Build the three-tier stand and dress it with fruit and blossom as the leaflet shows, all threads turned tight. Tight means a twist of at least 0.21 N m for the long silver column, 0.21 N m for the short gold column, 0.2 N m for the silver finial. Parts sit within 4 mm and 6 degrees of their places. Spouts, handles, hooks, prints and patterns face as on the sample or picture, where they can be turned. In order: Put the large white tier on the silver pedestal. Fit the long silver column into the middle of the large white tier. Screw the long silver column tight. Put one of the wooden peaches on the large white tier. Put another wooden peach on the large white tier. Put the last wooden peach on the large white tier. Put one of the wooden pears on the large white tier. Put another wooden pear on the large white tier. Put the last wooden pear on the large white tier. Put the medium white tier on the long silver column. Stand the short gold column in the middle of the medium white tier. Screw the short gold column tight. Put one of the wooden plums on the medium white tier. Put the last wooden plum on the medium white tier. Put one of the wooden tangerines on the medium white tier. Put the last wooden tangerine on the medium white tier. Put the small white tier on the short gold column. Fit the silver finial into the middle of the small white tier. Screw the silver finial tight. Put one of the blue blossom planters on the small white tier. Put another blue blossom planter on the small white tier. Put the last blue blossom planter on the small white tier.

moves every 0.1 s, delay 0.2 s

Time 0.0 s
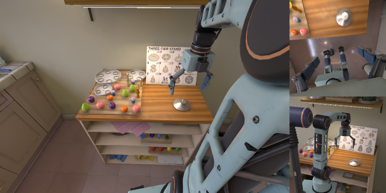C542 R548587356500600500599500515138e531501271

hold
B502502500
B509507500
B518514500
B527521500
B534527500
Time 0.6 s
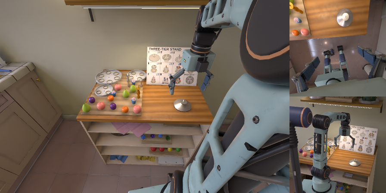C542 R548586356500600501599500515138e532501270

B538530500
B542533500
B544534500
B542534501
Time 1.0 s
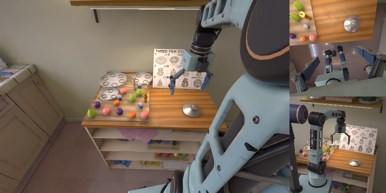C542 R548586356500600501599500515138e533501269

B539532501
B535528500
B529522500
B522516500
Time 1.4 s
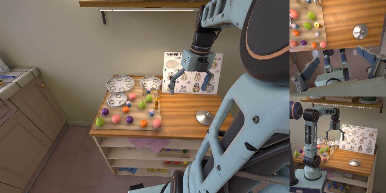C542 R549587356500600500599500515138e533501269

B512510500
hold
hold
hold
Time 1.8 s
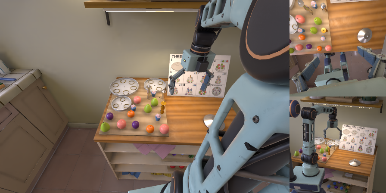C542 R548587356500600500599500515138e532501271

hold
hold
R497502503
R492505508500499500500
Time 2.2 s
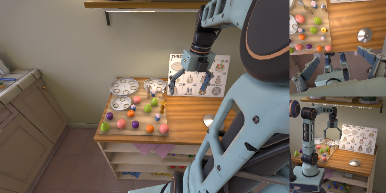C542 R548587356500600500599500515138e531501271

R485510516500496500500
R478514523500491500500
R472518529500482500500
R469520533500473500500
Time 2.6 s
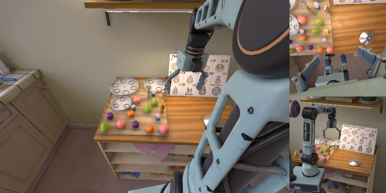C542 R544589361500600500598500520138e532502274

R467522535500467500500
R467522535500463500500
R467521534501462500500
R468520534501462501460
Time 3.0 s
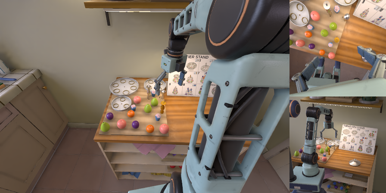C542 R530598375500600499581500558138e532505289

R467521535501461501460
R467522535501462500460
R467521535501462500460
R467521535500462501460
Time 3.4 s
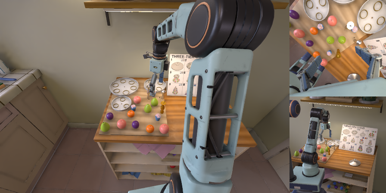C542 R516607390500600499536501593120e531512305

R468521534500462501460
R468522534501462500460
R468522534502462500460
R467523535501463501470
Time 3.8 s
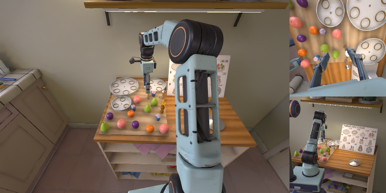C542 R502617405500600499479501598063e529524323

R467524535501470501500
R469524533501478500500
R474525528501487500500
R481524521501495500500
